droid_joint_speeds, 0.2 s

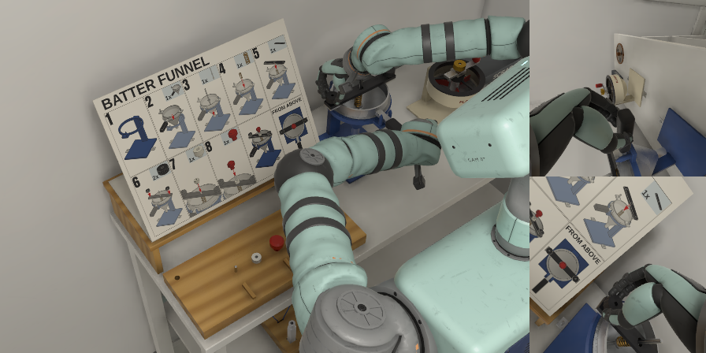R joints 80 55 -81 89 77 -64 77, 597 -192 220, -1 1 -100, 100 6 -1, 20, tips 13 24 104, 20 55 105, 5 58 106. L joints 91 -5 -93 70 41 -51 37, 443 -269 186, 71 0 -71, 0 100 0, 18, tips 12 -24 104, 17 -54 105, 4 -55 105. Torso joints 329. Base. Camera -239 542 1230, 55 -37 -75, -57 -82 -1

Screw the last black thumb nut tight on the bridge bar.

[0.30, -0.52, -0.24, -0.25, 0.34, -1.69, 2.72, 0.94, 0.000, 0.000, 0.000, 0.000, 0.000, 0.000, 0.000, 0.000, 0.000, 0.00, 0.00, 0.00, 0.00, 0.00, 0.00, 0.00, 0.95, 0.000, 0.000, 0.000, 0.000, 0.000, 0.000, 0.000, 0.000, 0.000, 0.000, 0.000, 0.000, 0.00]
